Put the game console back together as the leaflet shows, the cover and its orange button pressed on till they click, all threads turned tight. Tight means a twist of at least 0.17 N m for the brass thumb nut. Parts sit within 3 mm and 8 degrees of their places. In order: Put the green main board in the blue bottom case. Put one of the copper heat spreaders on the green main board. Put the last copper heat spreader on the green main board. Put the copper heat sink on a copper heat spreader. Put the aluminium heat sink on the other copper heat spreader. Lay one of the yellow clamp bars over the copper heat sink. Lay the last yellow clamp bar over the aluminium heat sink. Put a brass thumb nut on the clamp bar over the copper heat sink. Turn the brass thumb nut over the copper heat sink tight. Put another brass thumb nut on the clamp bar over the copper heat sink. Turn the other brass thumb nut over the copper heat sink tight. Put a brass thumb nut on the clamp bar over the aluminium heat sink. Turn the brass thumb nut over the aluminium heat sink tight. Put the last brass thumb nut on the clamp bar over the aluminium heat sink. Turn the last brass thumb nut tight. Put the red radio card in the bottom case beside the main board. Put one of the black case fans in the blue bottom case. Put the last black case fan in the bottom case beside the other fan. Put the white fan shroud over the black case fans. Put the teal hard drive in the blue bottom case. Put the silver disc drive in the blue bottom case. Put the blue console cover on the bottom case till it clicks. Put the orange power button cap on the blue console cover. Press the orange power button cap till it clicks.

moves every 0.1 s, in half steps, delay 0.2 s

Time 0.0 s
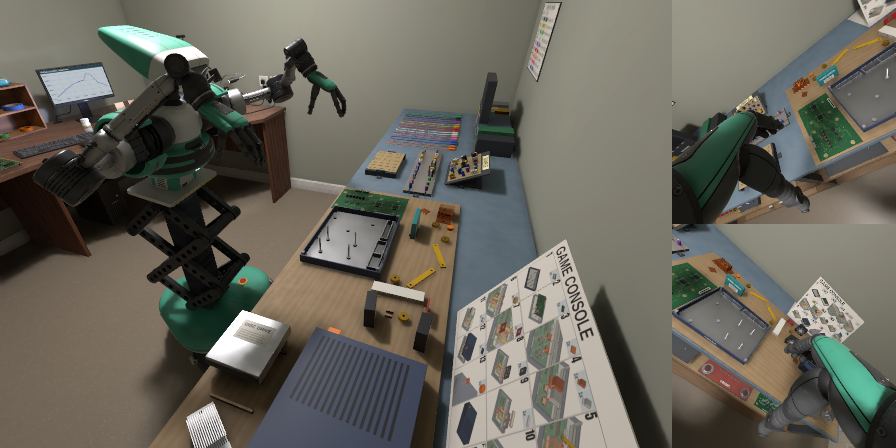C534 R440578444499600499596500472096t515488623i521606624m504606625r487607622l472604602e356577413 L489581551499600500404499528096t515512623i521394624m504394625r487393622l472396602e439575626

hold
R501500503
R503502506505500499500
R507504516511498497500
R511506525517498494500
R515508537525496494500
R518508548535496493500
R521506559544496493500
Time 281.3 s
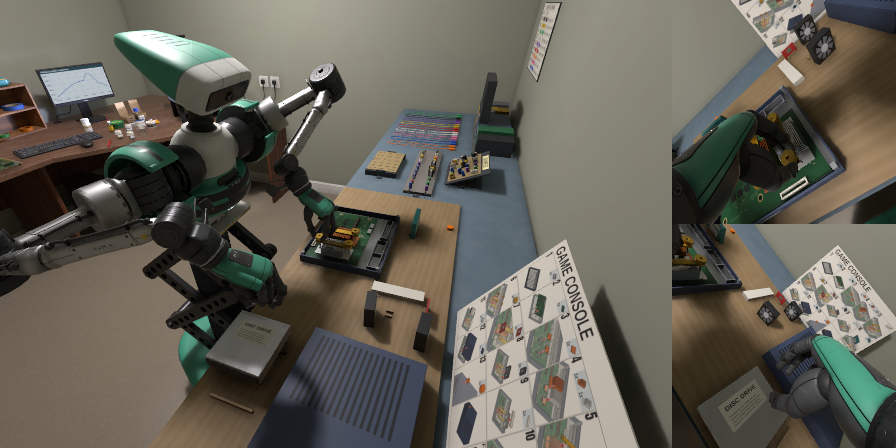C534 R461620366501600500600499509032t515523625i523571626m506570626r490540566l478539560e354588354 L485641449499600501413498549016t517470624i524440626m506438625r490458556l478458551e492553532

L502500504499574502500e478480529
L502500504499562502500
L504500505499558502500
L505500503498554499500e504516514
L506500501498552499500e520562528
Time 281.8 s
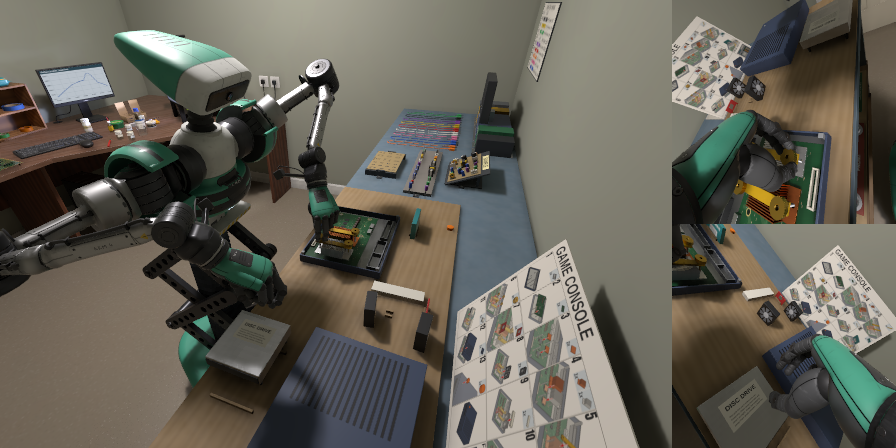C534 R461621366500600500600500509032t515523625i523571626m506570626r490540566l478539560e354588354 L485641449499600501473499596016t516469624i524439626m506437625r490457556l478458551e487551546

L505500503500552500500e527590532
L506500501500556500500e526592522
L506500501500572500500e527602505
L506500501499590502500
L506500501501602503500
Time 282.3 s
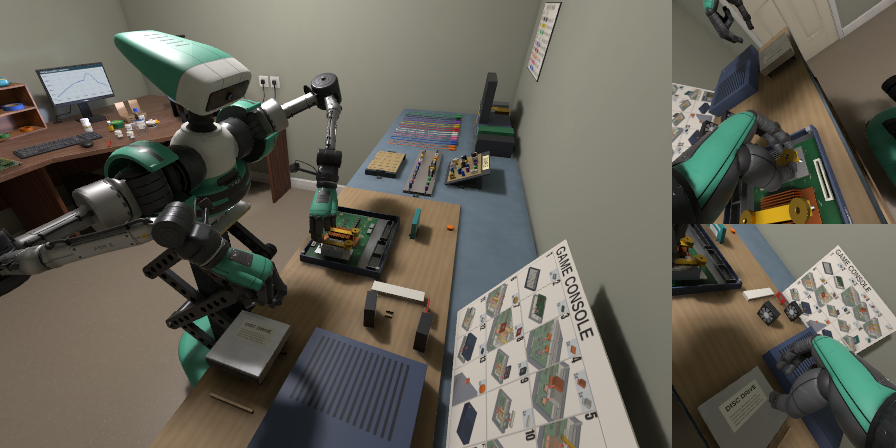C534 R461621366500600500600500509032t515523625i523571626m506570626r490540566l478539560e354588354 L485641449500600500517500599016t516469624i524438626m506437625r490457556l478458551e492565551

L504500500500610500500t498489497i498510497m500507497
L504500500500614500500e527526407
L505500499499614502500
L505500499502614501500e514508394
L504500498500612500500t500490498i498508498e505494396
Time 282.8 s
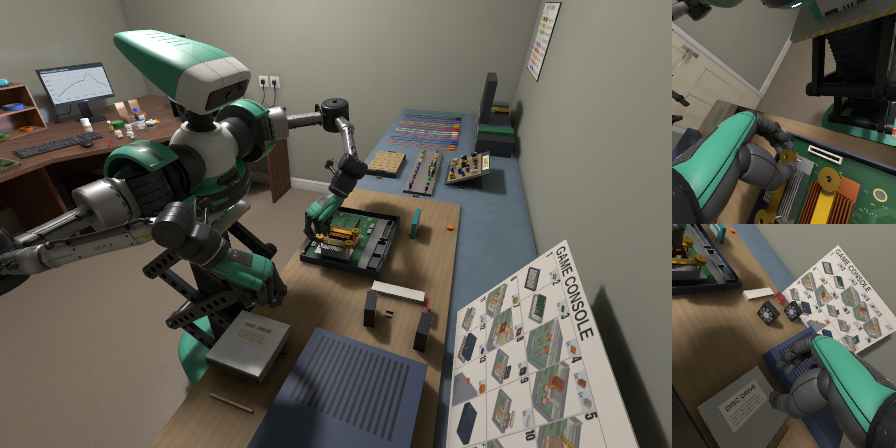C534 R461621366500600500600500509032t515523625i523571626m506570626r490540566l478539560e354588354 L485641449500600500591500542016t515469624i524439626m507436625r490457556l478458551e499581538

L501500498501582498500t500496499i499504499m500503499
L501500498503540499500t501500500i500499500m500499500
L502502501503480499500t500501500i500499500e499494513
L502502501500424500500t500501500i500498500m500498500
L501500503500392500500t500502500i500498500m500498500e495490595
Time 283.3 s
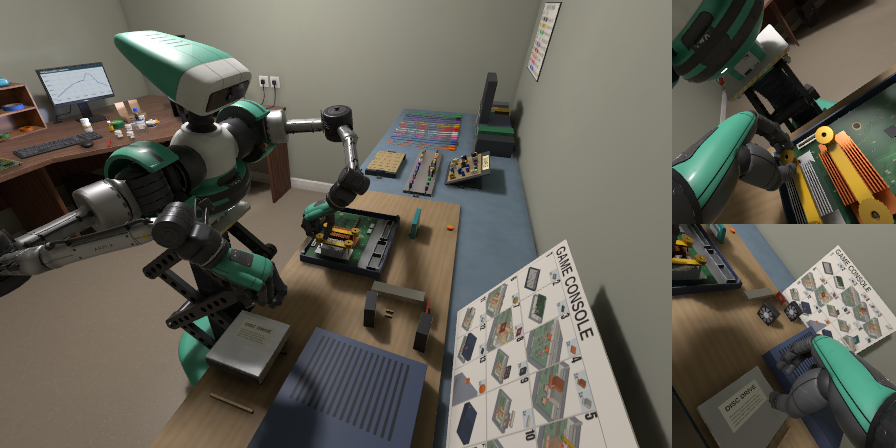C534 R461621366500600500600500509032t515523625i523571626m506570626r490540566l478539560e354588354 L486641449499600499595501467017t514470624i524439626m507436625r490457556l478458551e501581518

L501498503500384500500t500504500i500496500m500497500
L500496500500384500500t500505500i500492499m500495500r500502504l500501504e480482604
L500498500499384502500r500501503l500501503
L500498500497388501500i500497500m500499500r500502506l501502506e469466584
L497496501497396501500r500501504l501501503
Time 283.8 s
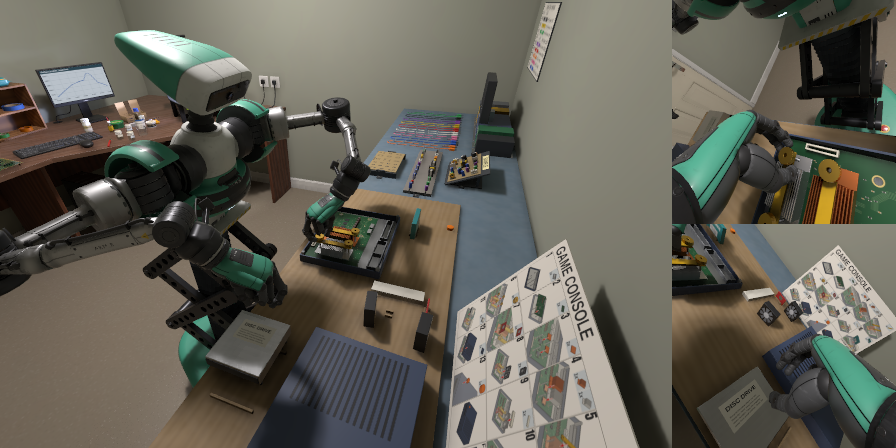C534 R461621366500600500600500509032t515523625i523571626m506570626r490540566l478539560e354588354 L486642450500600501587500549028t515474624i524432626m507431625r490458557l478459552e499578539

L497496501498406499500l500500503e469434537
L498496499497418501500r500500502l500500502
L498496499497430501500i500501500r500500502e479442504
L497498501500434500500r500500502e489470498
L497500501502432501500r500500502l501500501
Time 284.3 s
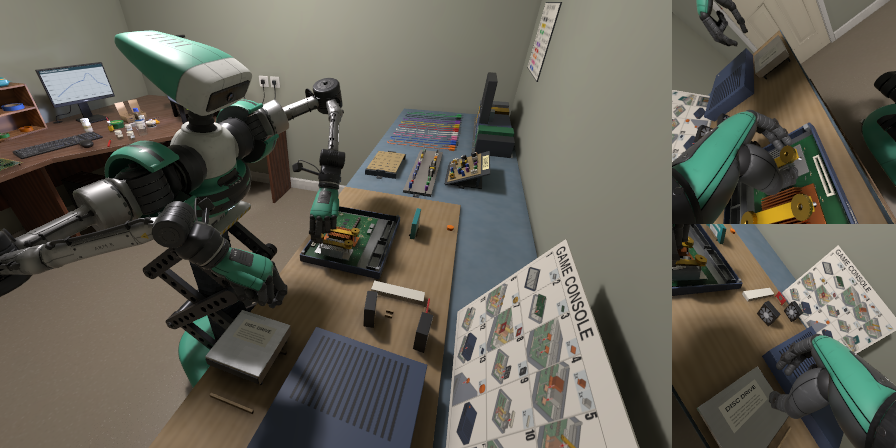C534 R461620366500600500600500509032t515523625i523571626m506570626r490540566l478539560e354588354 L486642450499600501516500599032t514476624i524429626m507430625r490460563l478460558e491565552

L498500499500428500500r500500502
L498498499500426500500
L499498497500412500500e520498451
L499498497500396500500
L500498496501386498500e525484387
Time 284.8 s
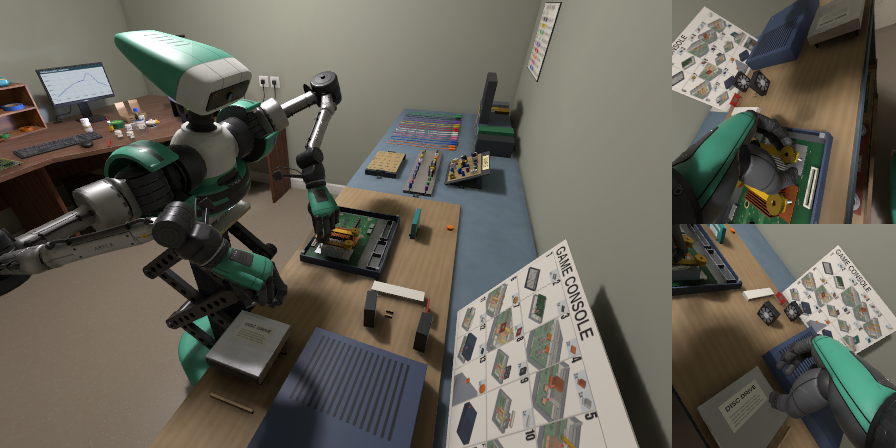C534 R461620366500600500600500509032t515523625i523571626m506570626r490540566l478539560e354588354 L485642450498600501455499590031t515476624i524430626m507430625r490460566l479461559e491562550

L499500497501384498500
L499500497503384499500e511498372
L500500500503384499500t500499500i500502500m500501500
L500500500503384499500t500494500i500508500m500507500e499516400
L497502501503386502500t500489500i500506500m500512500e487502409
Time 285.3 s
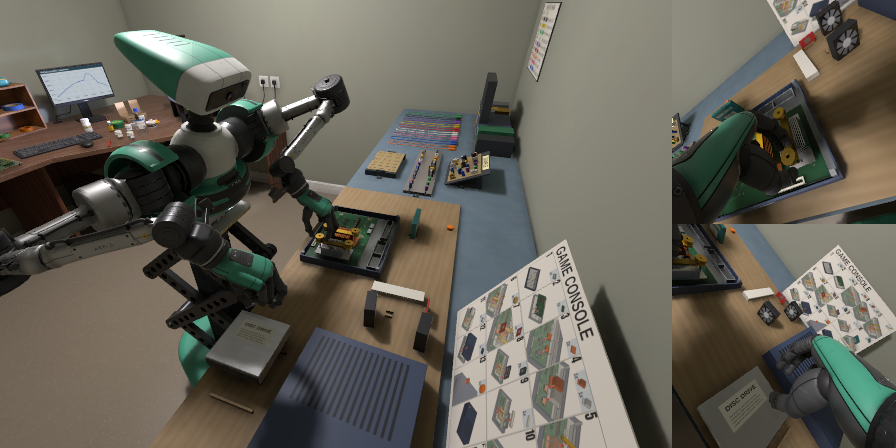C534 R461621366500600500600500509032t515523625i523571626m506570626r490540566l478539560e354588354 L485641449498600499401499512031t515476624i524430626m507430625r490460566l479461559e496560524

L498500499503416502500t500493500i499507500m500505500
Lt501502500i499505500m500505500e490490471
L499500502502490501500t502496498i499503499m499503498r500500499
L497498501t503490497i499504498m499506497r500500497l500500498
Lt502489497m499504497
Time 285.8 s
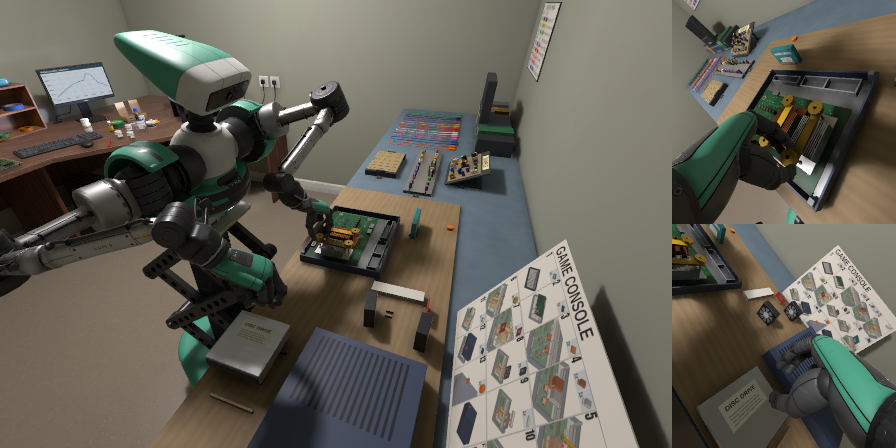C534 R461621366500600500600500509032t515523625i523571626m506570626r490540566l478539560e354588354 L486641449499600500421499438019t513472625i524438626m507437626r490460566l479461559e494561506

Lt501490498i499504499m500504499r500500497l501500497
Li499505499r500500497
Lm500505498r500500497l501499498
L499496502t500492498r500500497l500500498
hold
